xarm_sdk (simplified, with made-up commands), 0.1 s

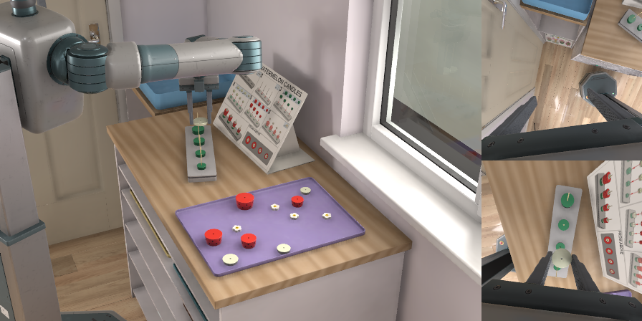R 583 -86 160, 0 0 -100, 75 -66 0, 48. L 385 546 435, 0 0 -100, 0 -100 0, 128. Base. Camera -868 -1659 1238, 63 60 -50, 69 -73 -1
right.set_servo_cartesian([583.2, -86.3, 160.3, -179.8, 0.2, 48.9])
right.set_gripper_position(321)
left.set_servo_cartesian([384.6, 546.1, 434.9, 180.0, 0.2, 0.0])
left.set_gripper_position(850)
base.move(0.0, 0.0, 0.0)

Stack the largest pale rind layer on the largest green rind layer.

right.set_servo_cartesian([628.3, -32.7, 176.3, -180.0, -0.2, 48.9])
right.set_gripper_position(286)
left.set_servo_cartesian([384.8, 546.2, 434.7, 180.0, 0.1, 0.0])
base.move(0.0, 0.2, 0.0)
